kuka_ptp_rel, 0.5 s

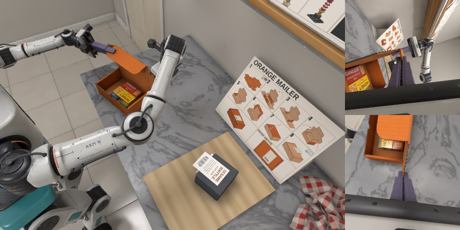R joints 87 26 -68 53 -87 96 -62, 608 -168 960, 0 34 -94, 100 0 -1, 2. L joints 47 44 -48 83 -31 49 -5, 573 79 1014, 26 -96 4, -16 0 99, 2. Torso joints 315. Base. Camera 148 -666 1694, 42 39 -82, 67 -74 0

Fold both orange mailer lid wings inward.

R: PTP_REL {A1 0.03, A2 -0.03, A3 -0.02, A4 0.01, A5 0.00, A6 0.02, A7 0.05}
R: GRIP(0.0)
L: PTP_REL {A1 13.91, A2 4.35, A3 -12.78, A4 1.44, A5 -0.42, A6 -1.44, A7 38.73}
L: GRIP(0.0)
